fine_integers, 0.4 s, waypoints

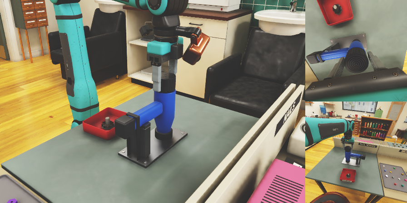R 500 -125 183, 0 -1 -100, 4 100 -1, 69. Camera 870 -783 477, -48 77 -42, 85 53 1
50006,-12519,18285,-631,-31401,92,6893

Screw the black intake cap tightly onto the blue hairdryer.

50011,-12558,18277,8709,-30186,63,1865
